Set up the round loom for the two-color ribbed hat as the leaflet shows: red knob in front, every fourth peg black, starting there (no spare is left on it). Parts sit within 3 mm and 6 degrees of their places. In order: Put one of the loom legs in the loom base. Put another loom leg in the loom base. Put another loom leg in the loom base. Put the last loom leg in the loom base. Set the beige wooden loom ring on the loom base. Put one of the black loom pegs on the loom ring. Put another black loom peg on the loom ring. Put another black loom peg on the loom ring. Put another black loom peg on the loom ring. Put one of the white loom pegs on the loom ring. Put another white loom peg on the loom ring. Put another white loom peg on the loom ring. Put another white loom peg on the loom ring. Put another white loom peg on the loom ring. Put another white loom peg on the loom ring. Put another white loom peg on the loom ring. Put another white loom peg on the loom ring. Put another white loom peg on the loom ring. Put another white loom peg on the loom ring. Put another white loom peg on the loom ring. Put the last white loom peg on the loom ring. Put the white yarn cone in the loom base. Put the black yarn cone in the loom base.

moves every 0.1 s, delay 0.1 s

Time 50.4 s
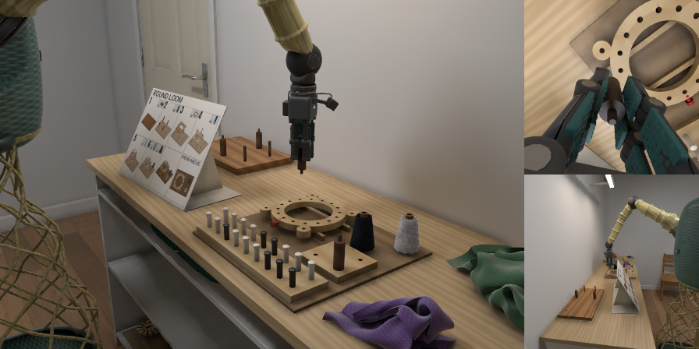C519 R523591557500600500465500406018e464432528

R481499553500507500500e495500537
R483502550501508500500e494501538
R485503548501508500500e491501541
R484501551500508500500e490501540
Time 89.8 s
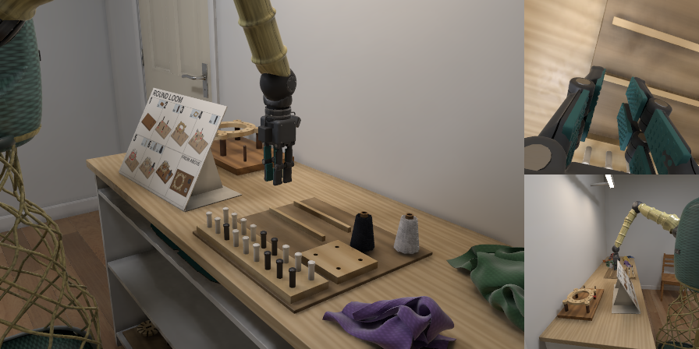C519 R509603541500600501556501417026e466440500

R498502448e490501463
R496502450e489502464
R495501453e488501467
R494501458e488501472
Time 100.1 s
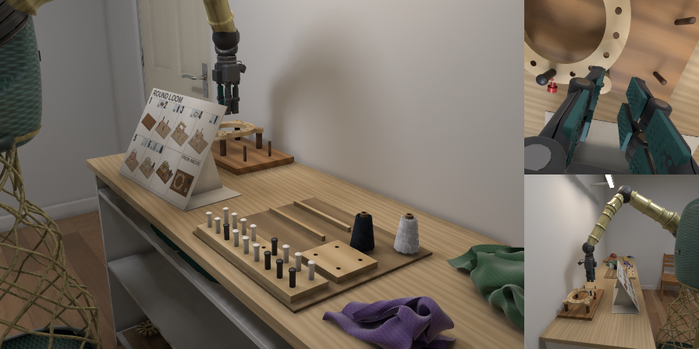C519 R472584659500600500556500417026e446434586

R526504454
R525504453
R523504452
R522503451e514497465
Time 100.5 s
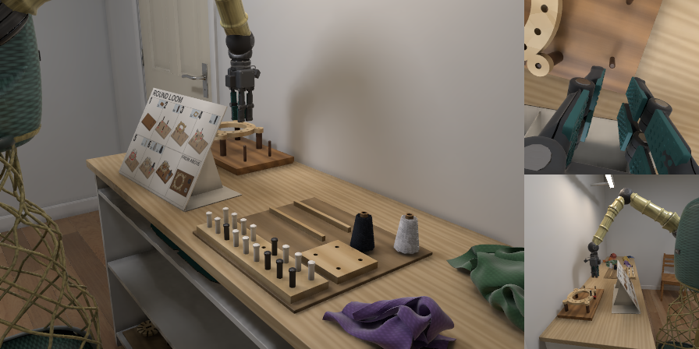C519 R483586639500600500556500417026e453432572

R521503450e514498463
R520504449
R518504450
R517503450
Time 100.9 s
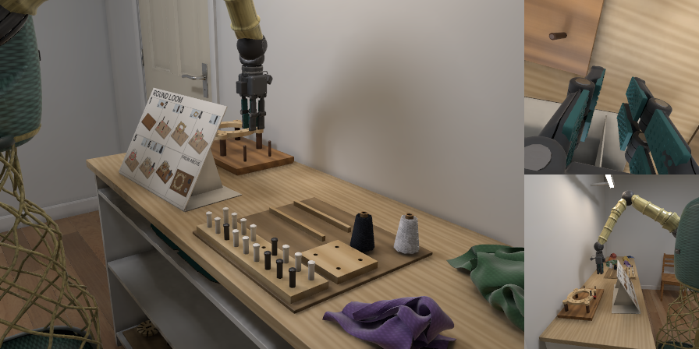C519 R493587617500600500556500417026e459431556

R515503449
R514504449e507500462
R514504448e507501459
R515504448
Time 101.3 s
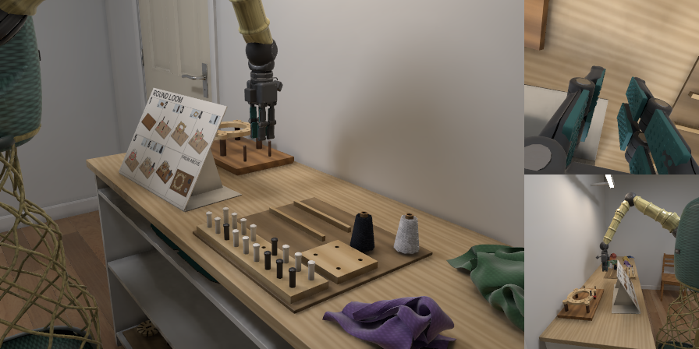C519 R500589594500600500556500417026e462431540

R514503449
R513503449
R513503449
R512504448e500505458
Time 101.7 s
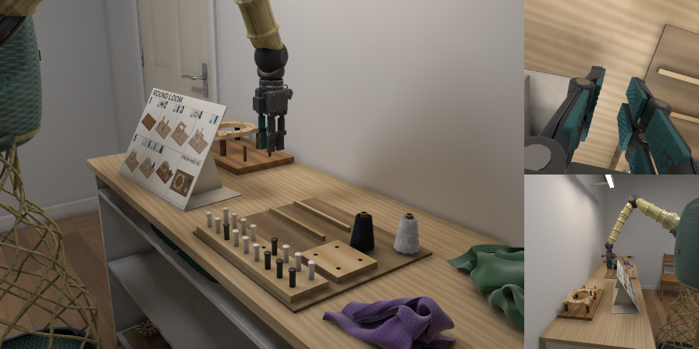C519 R506591571500600500556500417026e463431522

R511504448
R510504447
R509503448
R507503448e495506460
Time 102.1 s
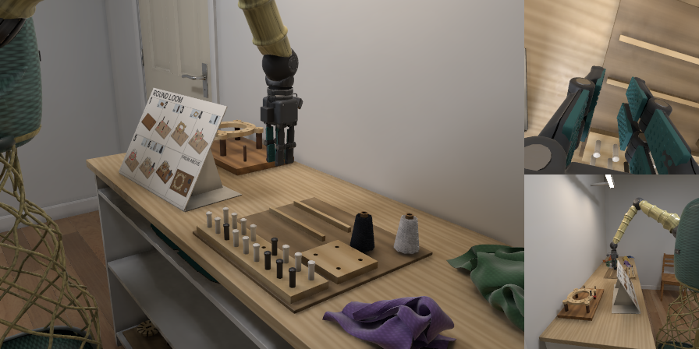C519 R511592548500600501556501417026e462434503

R505503448e493506459
R504504446
R502504448
R500503451499499500500
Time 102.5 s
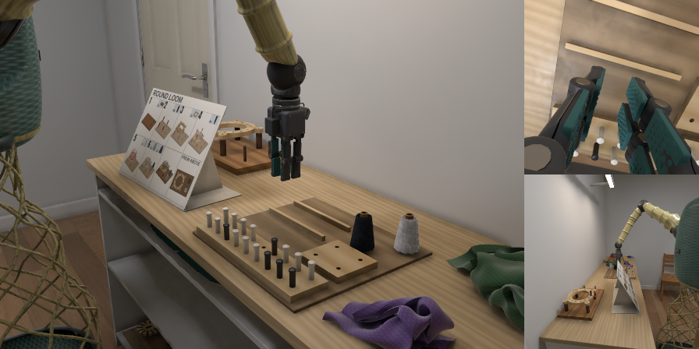C519 R513594524500600501556501417026e459437484

R498502454
R496502457e487504470
R495503461e488504473
R494504464
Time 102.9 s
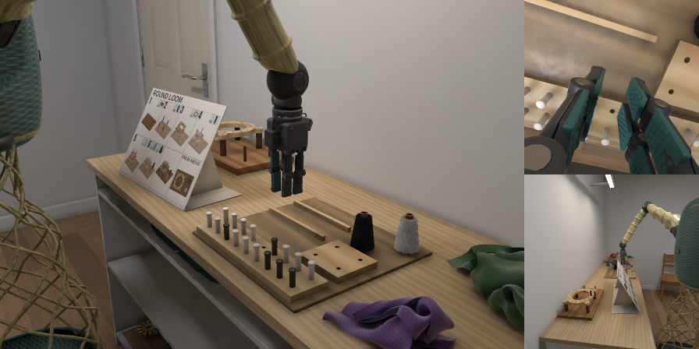C519 R512595503500600500556500417026e453439470

R494506469
R494509474
R495512479
R496514484
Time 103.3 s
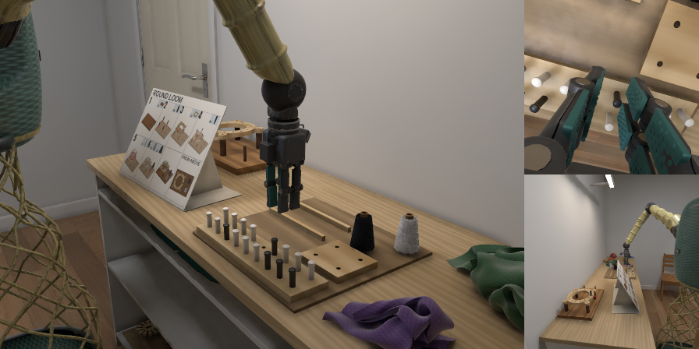C519 R510599489500600500556500417026e449441461

R497515489
R498515494e504511496
R499512498
R499508499
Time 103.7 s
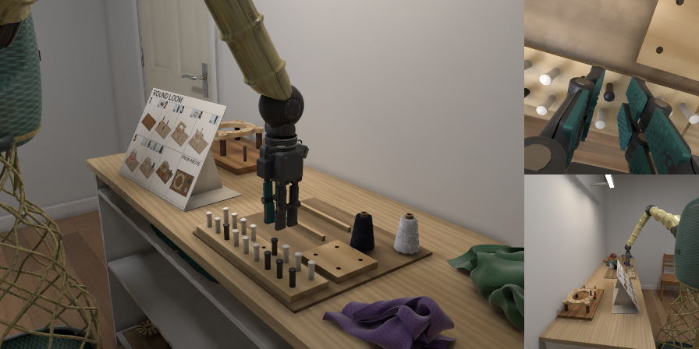C519 R509605484500600500556500417026e451446458

R499505500
hold
hold
hold
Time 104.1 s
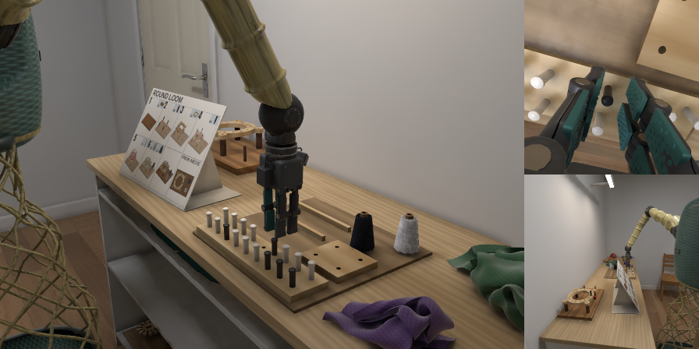C519 R509608483500600500556500417026e452447459

hold
hold
hold
hold
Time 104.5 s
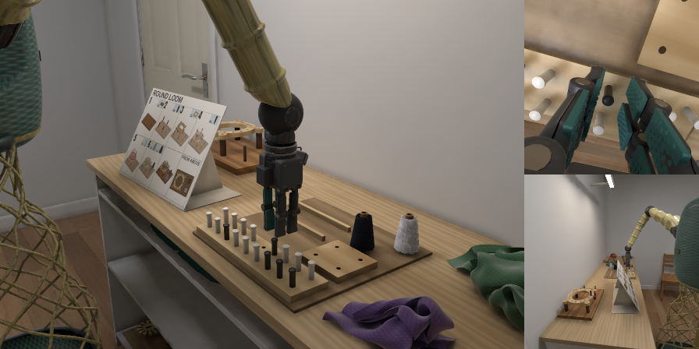C519 R509608483500600500556500417026e452447459

R499499500
hold
hold
R500506500
